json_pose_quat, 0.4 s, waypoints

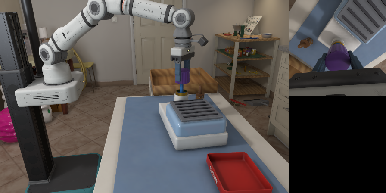R 660 -387 188, 0 0 -100, -71 -71 0, 57. Base. Camera 417 -1227 444, 9 93 -37, 99 -12 -4
{"arm": {"position": [0.660, -0.387, 0.188], "rotation": [0.001, 0.924, -0.383, 0.002], "gripper": 0.057}, "base": [0.000, 0.000, 0.000]}

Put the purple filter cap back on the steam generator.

{"arm": {"position": [0.659, -0.386, 0.149], "rotation": [0.001, 0.924, -0.383, 0.001], "gripper": 0.044}}
